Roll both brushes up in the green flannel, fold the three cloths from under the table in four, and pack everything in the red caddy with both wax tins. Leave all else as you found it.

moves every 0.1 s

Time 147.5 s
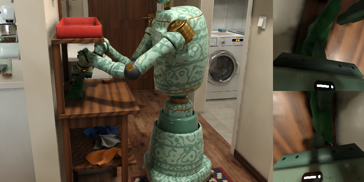C519 R421623671455589491413454484000e493613715 L415627649473586543595519524000e494592592

R498509499501500497500e495498501
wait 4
L500501500
R501501500
L500501501
L500502502
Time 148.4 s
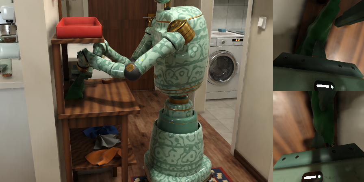C519 R421624671457590492412456483000e492613716 L415627650473585545596518524000e494593593

L499502502
L499502502
L500501502
L500502502
L500502502501501501500
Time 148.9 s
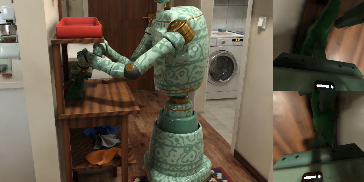C519 R421624671457590492412456483000e492613716 L415628651473585545596518523000e493593594

L500502501
L500502501
L500502501
L501503501
L501503500
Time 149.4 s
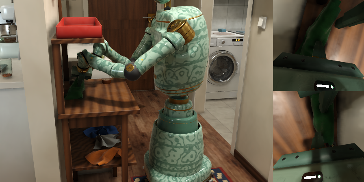C519 R421624671457590492412456483000e492613716 L415629651473585546596518523000e494593594

L500503500
L500503500
L500503500
L500503500
L500503500
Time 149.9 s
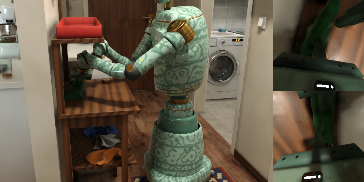C519 R421624671457590492412456483000e492613716 L415630651473585546596519523000e494593594

L501503500
L501503500
L500503500
L500503500
hold
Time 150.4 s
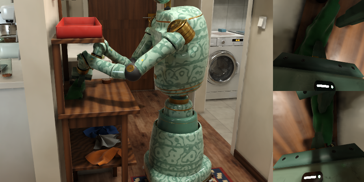C519 R421624671457590492412456483000e492613716 L415630651473585546596519523000e494594594

L500501500
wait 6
L501502500
L501503500
L500503500
L500504500
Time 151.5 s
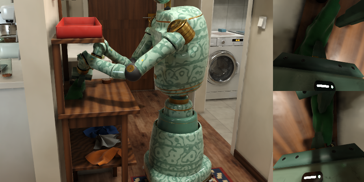C519 R421624671457590492412456483000e492613716 L415630651473585546596519523000e494594594

hold
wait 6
R498502500
R497503500
R497503499
R497503499
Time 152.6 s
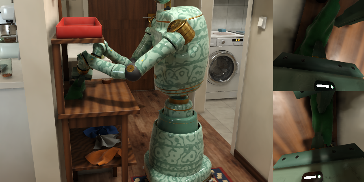C519 R420625671457590492412456483000e492613715 L415630651472584546596519523000e494594594

R496503499
R496503499
R496503499
R495503500
R495503500
